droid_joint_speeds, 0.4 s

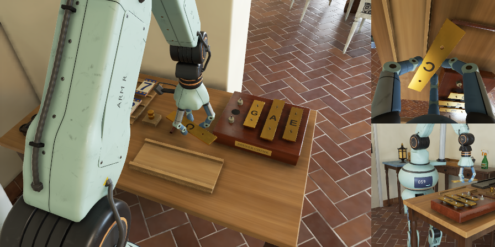R joints -23 27 113 -5 32 28, 406 178 109, 1 1 -100, 100 -2 1, 40, tips 0 -32 147, 21 15 145, -21 15 145. Torso joints 292. Base. Camera -37 -237 693, 51 51 -69, 67 -74 -5

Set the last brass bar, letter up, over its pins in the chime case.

[0.10, 0.13, -0.30, 0.05, 0.17, -1.35, 0.82, 0.000, 0.000, 0.000, -0.002, -0.001, 0.000, -0.002, -0.003, 0.001, 0.000, 0.000, 0.000, 0.000]
